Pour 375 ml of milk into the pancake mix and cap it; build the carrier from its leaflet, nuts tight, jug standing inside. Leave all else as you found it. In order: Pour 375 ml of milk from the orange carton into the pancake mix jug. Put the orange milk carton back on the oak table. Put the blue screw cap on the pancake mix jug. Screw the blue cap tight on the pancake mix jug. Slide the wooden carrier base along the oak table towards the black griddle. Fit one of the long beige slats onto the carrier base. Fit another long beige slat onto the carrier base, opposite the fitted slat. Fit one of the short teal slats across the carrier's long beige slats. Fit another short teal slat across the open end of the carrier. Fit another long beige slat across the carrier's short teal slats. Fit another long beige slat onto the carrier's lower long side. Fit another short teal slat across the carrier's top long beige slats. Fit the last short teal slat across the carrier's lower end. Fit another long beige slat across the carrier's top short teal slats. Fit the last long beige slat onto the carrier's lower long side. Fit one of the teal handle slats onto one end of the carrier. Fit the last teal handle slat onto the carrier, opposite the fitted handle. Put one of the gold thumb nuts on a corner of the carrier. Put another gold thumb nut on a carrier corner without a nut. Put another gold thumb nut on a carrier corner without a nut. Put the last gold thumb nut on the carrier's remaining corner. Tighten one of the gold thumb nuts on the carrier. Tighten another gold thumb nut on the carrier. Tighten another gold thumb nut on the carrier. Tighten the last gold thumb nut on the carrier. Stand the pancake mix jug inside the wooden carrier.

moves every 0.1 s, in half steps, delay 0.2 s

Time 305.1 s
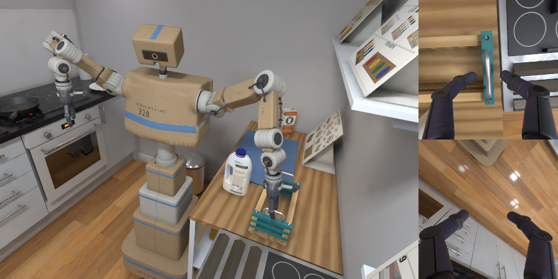C530 R355628492500600500532500405062t500460646i500539647e330557540 L578670418519598490459499409037t500527646i500473647e561564465

L525396542503498505500e520474566
L539418566503498505500e512468573
L553458589e514476574
L560490603505498504500
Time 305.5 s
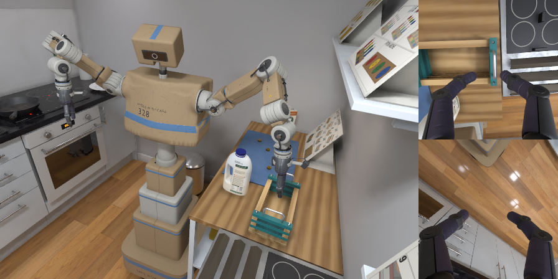C530 R355628492500600500532500405062t500460646i500539647e330557540 L581647424516598491460498408037t500527646i500473647e564555479

L559516607505498504500
L555526609505498504500
L548530611503498503500
L543530611502498504500
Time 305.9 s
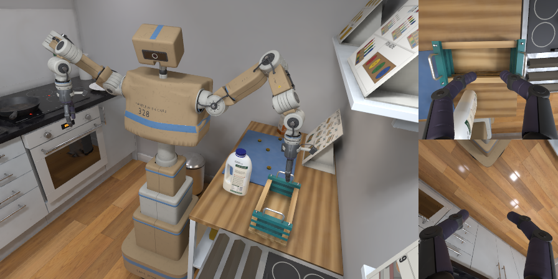C530 R355628492500600500532500405062t500460646i500539647e330557540 L593647444513599493461499408037t500527646i500473647e569553496

L534534615503496505500
L530538617
L523542616503498503500
L520540610503498503500
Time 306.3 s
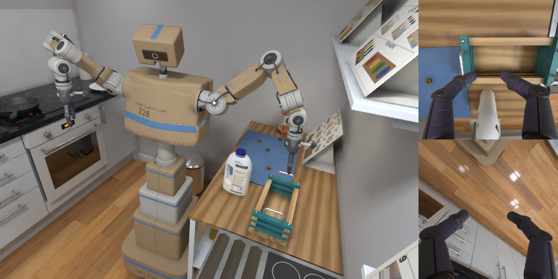C530 R355628492500600500532500405062t500460646i500539647e330557539 L602654467509599495463499407037t500527646i500473647e572555512

L511536596503498505500
L507530576
L505526562e496502517
L503528568502500501500e487478478
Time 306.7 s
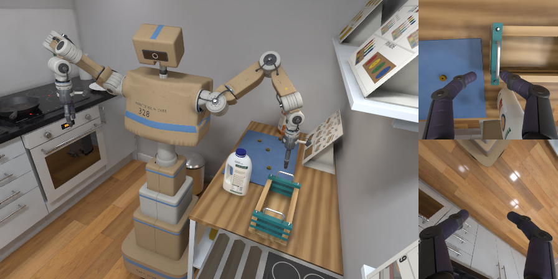C530 R355628492500600500532500405062t500460646i500539647e330557539 L605663488506600496464499407037t500527646i500473647e572558524

L499536588503498503500e490480478
L498544605502498504500e500502500
L494554613502498504500e512516505
L492554613502498504500e519520490
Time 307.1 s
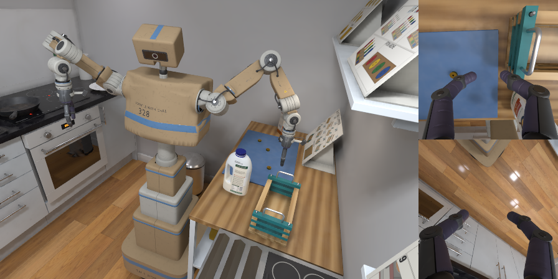C530 R355628492500600500532500405062t500460646i500539647e330557539 L606670504505600498465500406037t500527646i500473647e571556524

L490552609503498503500e524528494
L489548600503498503500e523536516
L488540583503498503500
L490528562
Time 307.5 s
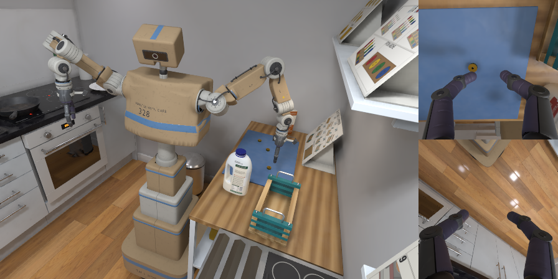C530 R355628492500600500532500405062t500460646i500539647e330557539 L604682526502600499466500406037t500527646i500473647e574560524

L494514532502500501500
hold
hold
hold
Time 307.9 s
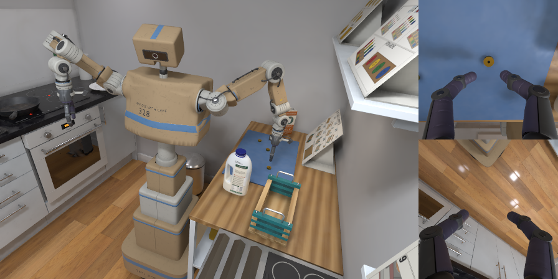C530 R355628492500600500532500405062t500460646i500539647e330557539 L603687536500600500466500406037t500527646i500473647e577566529

hold
hold
hold
L500498500
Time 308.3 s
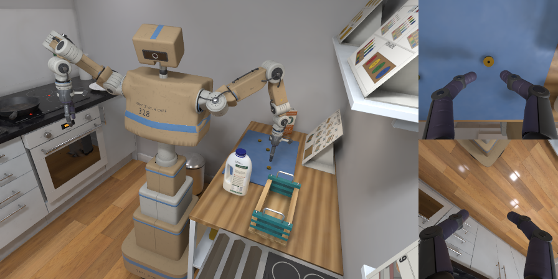C530 R355628492500600500532500405062t500460646i500539647e330557539 L603687536500600500466500406037t500527646i500473647e577566529

hold
hold
hold
L499530502
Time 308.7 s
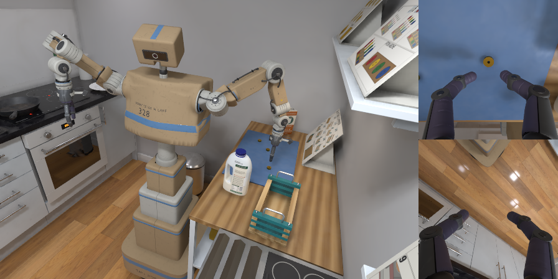C530 R355628492500600500532500405062t500460646i500539647e330557539 L603687536500600500466500406037t500527646i500473647e577566529

L499562502
L500572500e525564521
L500562500e510556537
L499544502e502544541
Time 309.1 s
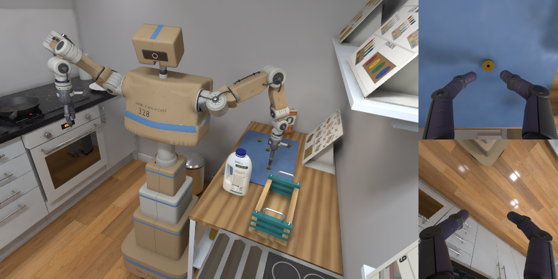C530 R355628492500600500532500405062t500460646i500539647e330557539 L603696536500600500466500406037t500527646i500473647e580571530

L499526502e498530530
L499512502
hold
hold
